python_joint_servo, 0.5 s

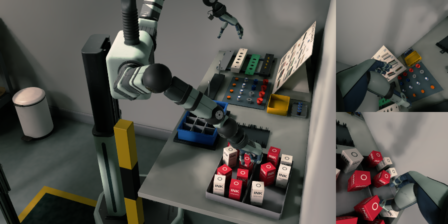R joints 146 46 -1 101 9 -5 -50, 533 -389 131, 1 1 -100, 99 13 1, 26, tips 13 13 105, 12 66 105, 5 37 62, -8 34 56. L joints 170 36 34 117 51 -18 -19, 469 226 345, 0 0 -100, -100 0 0, 81, tips 13 10 103, 18 -89 104, 3 -89 105, -11 -90 102. Torso joints 763. Base. Camera 359 -1401 1076, -10 81 -58, 99 10 -3
right.servo_j([2.541, 0.797, -0.013, 1.764, 0.154, -0.094, -0.879])
right.gripper.move(0.026)
right.move_thumb(0.013, 0.013, 0.105)
right.move_index(0.012, 0.066, 0.105)
right.move_middle(0.005, 0.037, 0.062)
right.move_ring(-0.008, 0.034, 0.056)
left.servo_j([2.965, 0.623, 0.598, 2.043, 0.897, -0.323, -0.336])
left.gripper.move(0.081)
left.move_thumb(0.013, 0.010, 0.103)
left.move_index(0.018, -0.089, 0.104)
left.move_middle(0.003, -0.089, 0.105)
left.move_ring(-0.011, -0.090, 0.102)
torso.move(0.763)
base.move(0.000, 0.000, 0.000)

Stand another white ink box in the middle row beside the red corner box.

right.servo_j([2.390, 0.812, 0.011, 1.513, 0.152, -0.158, -0.788])
right.move_middle(0.005, 0.036, 0.062)
right.move_ring(-0.008, 0.034, 0.055)
left.servo_j([2.966, 0.624, 0.598, 2.045, 0.898, -0.323, -0.335])
